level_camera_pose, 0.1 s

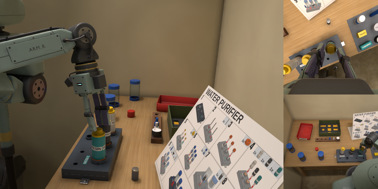R -117 302 707, 20 97 -11, -47 0 -88, 38. Base. Camera 459, 1 29 96, 100 -4 0
R471575427520597489453500412038 B500500500

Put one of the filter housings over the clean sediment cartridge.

R472569434519598490461498408038
